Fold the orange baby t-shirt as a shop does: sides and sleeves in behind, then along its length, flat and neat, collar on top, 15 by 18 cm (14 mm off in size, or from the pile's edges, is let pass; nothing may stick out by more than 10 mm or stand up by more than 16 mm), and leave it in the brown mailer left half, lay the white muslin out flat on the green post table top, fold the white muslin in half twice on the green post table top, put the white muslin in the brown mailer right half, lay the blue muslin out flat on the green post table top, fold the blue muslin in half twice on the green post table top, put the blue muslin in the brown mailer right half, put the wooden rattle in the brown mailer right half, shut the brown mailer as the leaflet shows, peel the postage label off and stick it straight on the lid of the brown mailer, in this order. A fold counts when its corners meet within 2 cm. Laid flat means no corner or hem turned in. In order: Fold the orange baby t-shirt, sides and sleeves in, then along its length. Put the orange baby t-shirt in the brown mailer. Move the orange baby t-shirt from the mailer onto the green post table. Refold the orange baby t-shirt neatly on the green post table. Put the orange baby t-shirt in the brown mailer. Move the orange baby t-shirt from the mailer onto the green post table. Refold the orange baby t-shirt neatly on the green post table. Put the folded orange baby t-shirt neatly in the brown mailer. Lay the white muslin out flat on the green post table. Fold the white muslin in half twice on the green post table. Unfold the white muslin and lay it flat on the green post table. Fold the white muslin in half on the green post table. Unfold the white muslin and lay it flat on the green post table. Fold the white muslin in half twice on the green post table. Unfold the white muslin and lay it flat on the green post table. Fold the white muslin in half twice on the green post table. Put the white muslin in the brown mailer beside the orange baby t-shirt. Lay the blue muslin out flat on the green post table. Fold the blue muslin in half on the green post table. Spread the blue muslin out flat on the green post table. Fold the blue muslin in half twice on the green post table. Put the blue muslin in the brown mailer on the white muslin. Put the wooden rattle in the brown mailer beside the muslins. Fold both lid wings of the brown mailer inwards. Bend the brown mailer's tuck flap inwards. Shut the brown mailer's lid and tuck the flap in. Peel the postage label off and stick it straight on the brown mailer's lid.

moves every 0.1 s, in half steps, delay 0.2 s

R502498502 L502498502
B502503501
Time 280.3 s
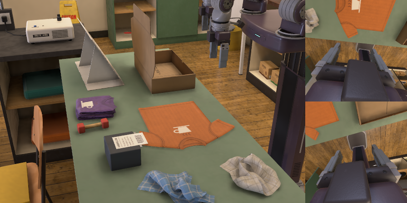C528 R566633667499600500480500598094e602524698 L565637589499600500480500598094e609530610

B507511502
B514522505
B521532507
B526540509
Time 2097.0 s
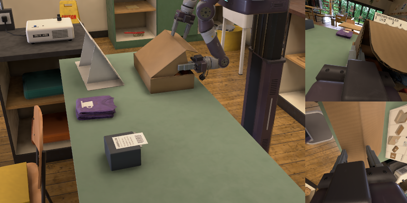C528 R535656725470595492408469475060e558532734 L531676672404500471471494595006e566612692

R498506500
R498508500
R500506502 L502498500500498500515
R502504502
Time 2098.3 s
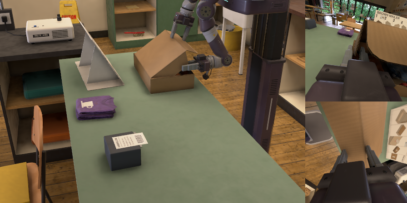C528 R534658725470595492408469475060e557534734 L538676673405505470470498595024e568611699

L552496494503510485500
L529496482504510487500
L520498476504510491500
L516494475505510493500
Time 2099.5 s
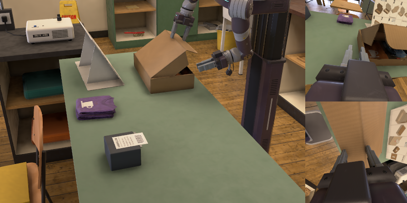C528 R535658724470595492408469475060e557534734 L554672659406533493493501600024e596590635

L459478475498526480500
L455480480498526480500
Re500500502 L455484486498526480500e470428526
L455488490496526480496
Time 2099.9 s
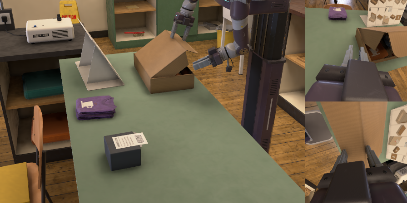C528 R535658724470595492408469475060e557534734 L547668653412547511513501599021e588573632

L457492496491526483500
L453494499486526488500
L447496502482526489500
L444496504482526489496
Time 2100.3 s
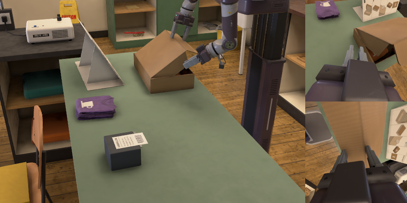C528 R535658725470595492408469475060e557534734 L536666651423559524532503595017e580562638

L442496507484526491500
L443498509484526489500
L443498511484526489500
L443498513484524489496
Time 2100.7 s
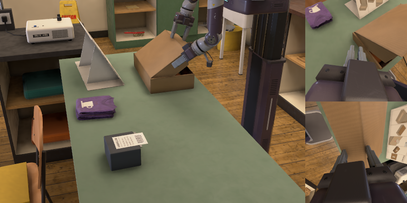C528 R535658725470595492408469475060e557534734 L523666652434569530551512585013e570558644

L444498515482524491500
L448498518482526491500
L453498519484526489500
L455500523484524491500
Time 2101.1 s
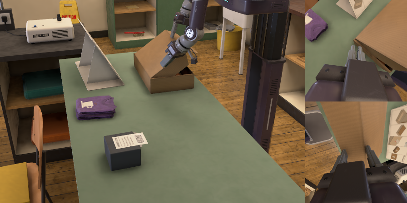C528 R535658724470595492408469475060e557534734 L510666655446578533568517571009e561556650

L457502529485522495500
L458506536487522496503
L458510549487520496503
L458512557487520496494
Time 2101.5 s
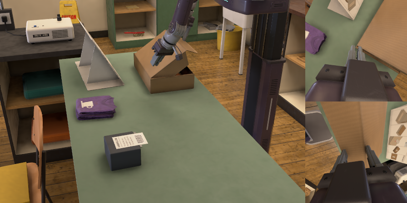C528 R535658724470595492408469475060e557534734 L500666660457584532581520555009e553557656

L459514563487520496500
L462518568489520498495
L466520569489520498500
L470522569489520496500
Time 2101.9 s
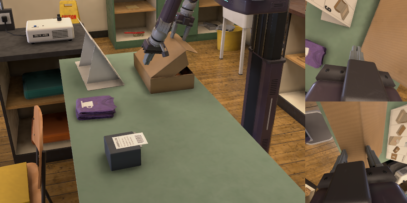C528 R535658725470595492408469475060e557534734 L490670673465589530589522540000e546562667

L478524565491514496500
L483526560491508498500
L485532560493504497500
L487536559497500496500
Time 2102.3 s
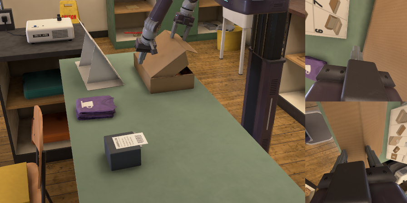C528 R535658725470595492408469475060e557534734 L484676688472592527594521526000e542569678

L490536553498498498500
L492532544498498498500
L495524536498498498500
L497516527
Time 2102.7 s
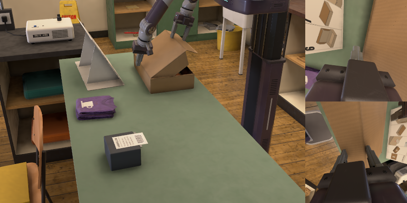C528 R534658725470595492408469475060e557534734 L480684700474594524595520525000e542580687

L498508513500500500500
hold
L502496500
hold
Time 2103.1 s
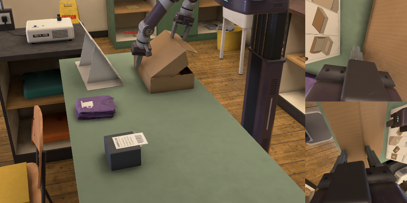C528 R534658725470595492408469475060e557534734 L479687705475594523595519525000e543584689

hold
L502502502
L505506503
L505508505500500498500
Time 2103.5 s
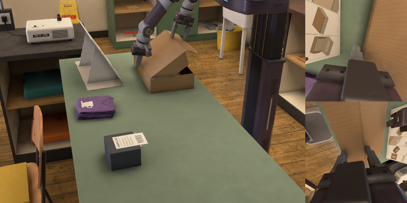C528 R534658725470595492408469475060e557534734 L479687705475594523595519526000e543584689

L505508503
L507506503
L509506504498500498500
L509504506
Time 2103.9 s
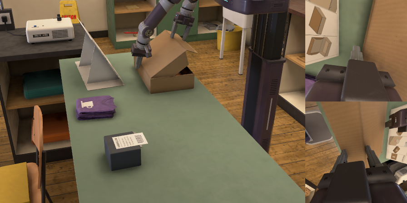C528 R534658725470595492408469475060e557534734 L480689706476594523595518525000e543586690

L509504506
R500504500 L507502505
R498508500498500502500
R494512499499500506500
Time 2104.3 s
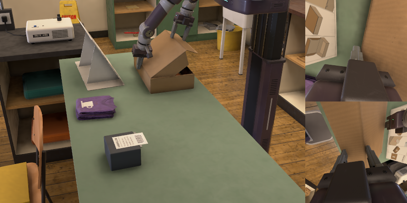C528 R534658725470595492408469475060e557535734 L481691707477595522595518525000e543587691

R493514497499500506500
R493516497497500507500
R491518498498500509500
R487518496498500511500
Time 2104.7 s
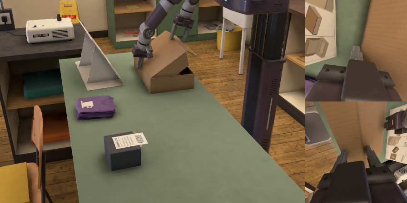C528 R533661724467594491409466476060e556539733 L481691707477595522595518525000e543587691

R485518497496500513500
R487518496496500513500
R489520498498500511500
R491520498498500509500
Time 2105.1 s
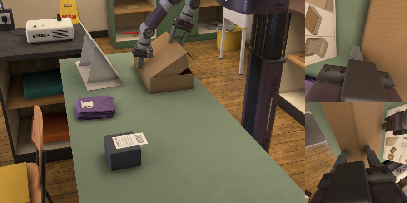C528 R531665724460591489412458477060e556545731 L481690707477595522595518525000e543587691

R493520497498500509500
R494520499498500509500
R496518499
R498514498499500504500
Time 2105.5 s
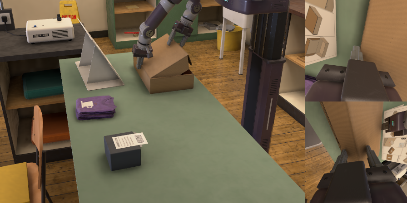C528 R529670723455588488415453477060e555551730 L481690707477595522595518525000e543587691

R498510498499500504500
hold
hold
hold
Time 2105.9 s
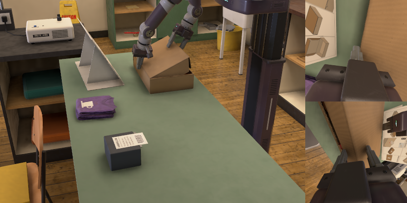C528 R529673723452587487416451477061e556553729 L481690707476595522595518525000e543587691

hold
R496502499
R496504499
R496506499
R493506497
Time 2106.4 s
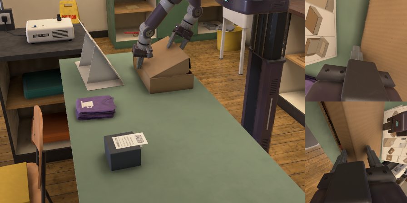C528 R529673723452587487416451477061e555554729 L481690707476595522595518525000e543587691

R493508497
R496510499
R496512499
R496512499
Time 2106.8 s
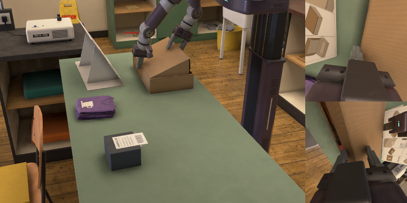C528 R528675723452587487416451477061e555556729 L481690707476595522595518525000e543587691

R498512498
R500512500
R500510500
R500510500
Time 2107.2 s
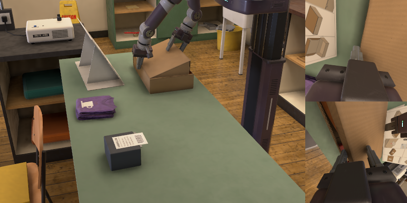C528 R528678723452587487416450477061e555559729 L481690707476595522595518526000e543587691

R500510500
R500510500
R500506500
hold
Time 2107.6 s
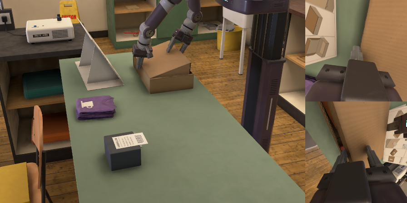C528 R528680723452587487416450477061e555561728 L481690707476595522595518526000e543587691

hold
R504502501501500496505
R509502502502500489511
R509500502504502487500
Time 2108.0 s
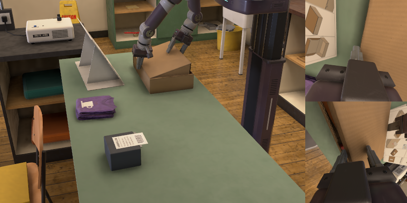C528 R529680723453587487416451477066e555561728 L481690707476595522595518526000e543587691

R511500502504500487505
R513500504504500487500
R513500504502500489500
R511506504503500493500
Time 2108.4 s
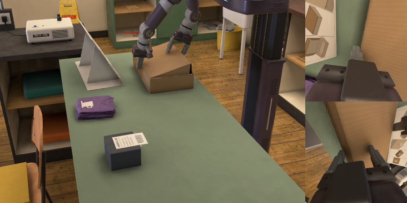C528 R530680723461592490412460476077e553558729 L481691707477595522595517525000e543586691

R509512504501500496500
R509516502501500496500
R509516502
R507510503
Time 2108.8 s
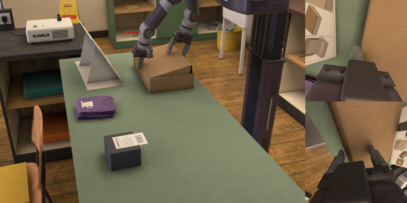C528 R532682724465593490410463476077e553560729 L481691707477595522595517525000e543586691

hold
hold
R505504503
R507506503
R507508503
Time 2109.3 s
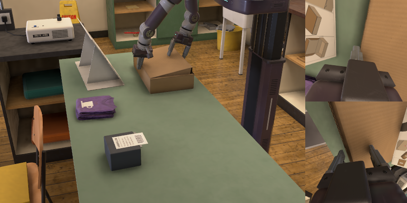C528 R532684724465593491410463476077e553561729 L481691707477595522595517525000e543587691

R505510503
R502498500500500500500
R502498502502500498500
hold
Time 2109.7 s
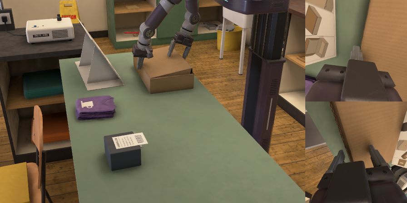C528 R533684724464593490411462476078e553562729 L481691707477595522595518525000e543587691

R502500502500500498500
hold
hold
R505492503500500500497 L504498501
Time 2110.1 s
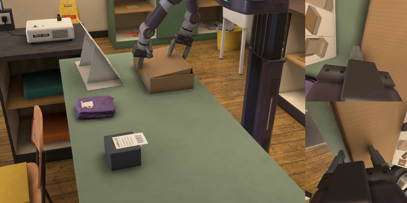C528 R533684724465593490410463476077e553561729 L481691707477595522595517525000e543587691

R507484505
R507482503500500502496 L506498501
R507488503500500502472 L507498503
R509496502 L507498503
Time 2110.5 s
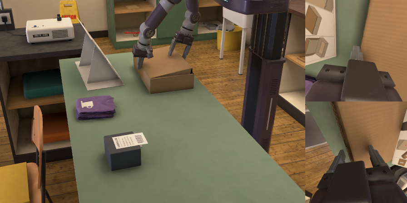C528 R533682725465593490410463476070e553559729 L481691707477595522595518525000e543586691

R511502502 L506500501
R504504501
R498502498
R493498497
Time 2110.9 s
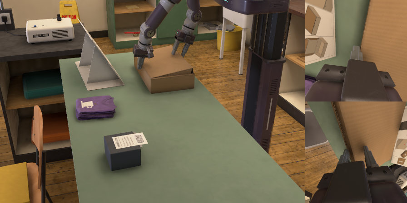C528 R535682725464593490410463476046e554559728 L482691707476595522595518525000e543585691

R493498497 L504498501
R493498497
R494498499
R491498498
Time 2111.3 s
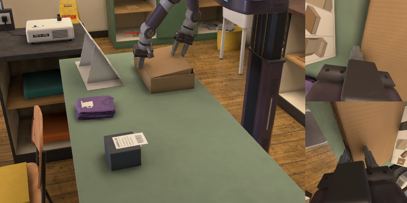C528 R533682725464593490410463476047e553559729 L482691707477595522595517525000e543585691

R489500496
hold
R493498497
hold
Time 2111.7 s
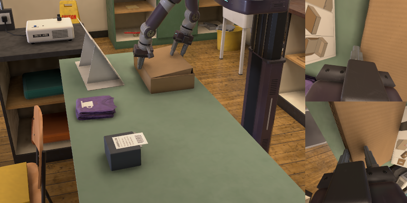C528 R532682725465593491410464475047e552559729 L482691707476595522595518525000e543585691

hold
R493498495
R491500496
R489500494
R489500494
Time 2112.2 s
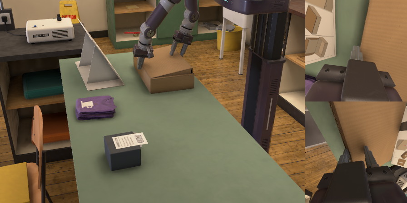C528 R532682725466593491410464475047e552559729 L482691707476595522595518526000e543585691

R486500492
R484500493
R484500491 L509500502
R484500491
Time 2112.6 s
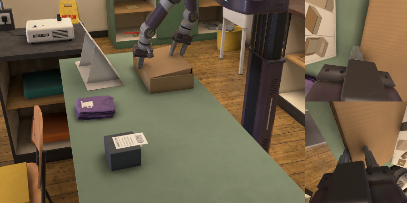C528 R532682724466594491410465475048e552559730 L481690707476594522595519526000e543586691

hold
hold
hold
R486498490496502511500
R486496490495502515500
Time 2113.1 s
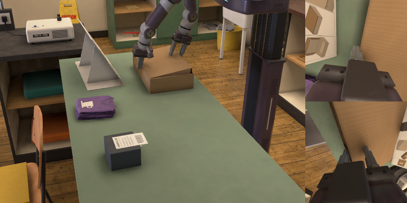C528 R531683724467594491410466475048e551559730 L481691707475594522595519526000e543586691

R486496490493500518500
R488496492493500518500
R488494492495502515500
R488494492495502515500
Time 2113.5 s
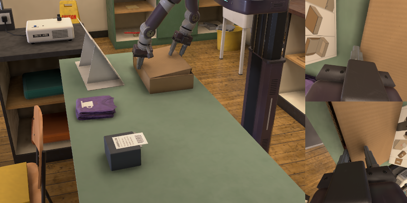C528 R531682724459591489413458476048e553561729 L481690707475594522595519526000e543586691

R488494492495500515500
R488494490495500515500
R488494490493502518500
R488492490493502518500
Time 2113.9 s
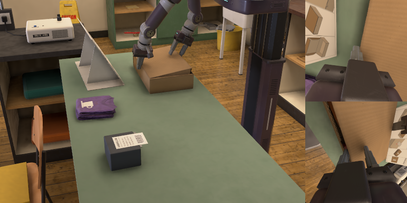C528 R531682724453587488416451477048e555562727 L481690707475594522595519526000e543586691

hold
R488496492
hold
hold
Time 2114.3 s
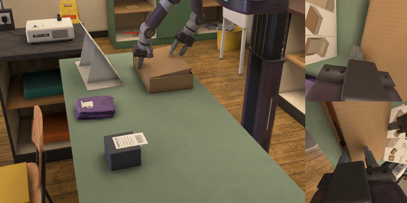C528 R531681723449585486418447478048e557564727 L481690707475594522595519526000e543586691

R489494494
R489488494497500505500
R491484494
R491482494499500504500
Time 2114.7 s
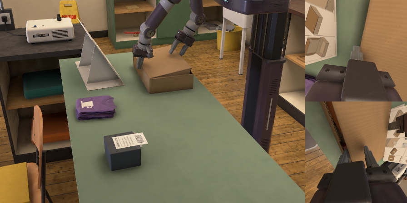C528 R530680724449585486418447478048e557563727 L481690707475594522595519526000e543586691

R491480494498500502500
R491478494
R491478494498502502500
R491478494498500500500
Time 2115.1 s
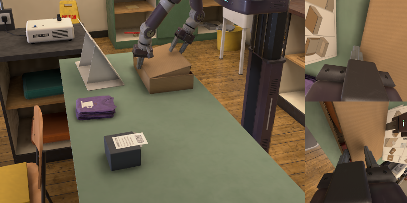C528 R530677723450586486417448478047e557558728 L481690707476594522595519526000e543586691

R489478494498500500500
R489478494
R489478494498500502500
R489480494500500500500
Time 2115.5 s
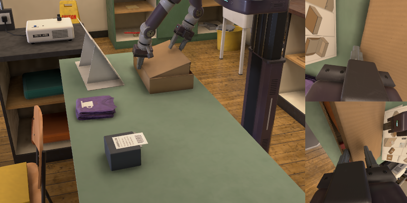C528 R530672723452587487416450478047e556553729 L481690707476594522595518526000e543586691

R487480494
R487480494498502502500
R489478494498500500500
R489478494498500500500
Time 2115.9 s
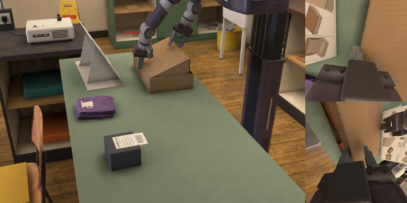C528 R529668723454588488415453478047e556548730 L481690707476594522595518526000e543586691

R489480494500500500500
R489480494500500500500
R489480494500500500500
R489480494500502498500
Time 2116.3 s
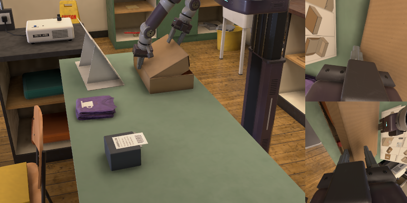C528 R528664723457590489413456477047e555543732 L481690707476595522595518526000e543585691

R489482494499500496500
R491480496499500496500
R491480496500500498500
R493480495499500496500
